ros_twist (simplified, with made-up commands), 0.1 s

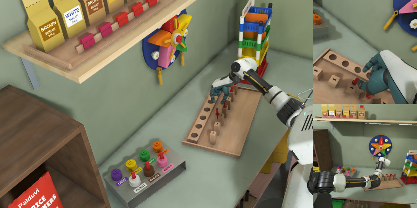R 474 -624 155, 3 21 -98, 100 5 4, 12, tips 15 28 124, 15 66 126, 7 43 74, -10 41 66, -21 39 59. Base. Camera 60 600 1250, 40 -65 -65, -89 -45 -10

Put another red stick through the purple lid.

twist: {linear: {x: 0.007, y: 0.008, z: 0.001}, angular: {x: -0.02, y: 0.01, z: 0.00}}
gripper: {position: 0.012}
thumb: {thumb_x: 0.000, thumb_y: 0.000, thumb_z: 0.000}
index: {index_x: 0.000, index_y: 0.000, index_z: 0.000}
middle: {middle_x: 0.000, middle_y: 0.000, middle_z: 0.000}
ring: {ring_x: 0.000, ring_y: 0.000, ring_z: 0.000}
little: {little_x: 0.000, little_y: 0.000, little_z: 0.000}
cmd_vel: {linear: {x: 0.000, y: 0.000}, angular: {z: 0.00}}
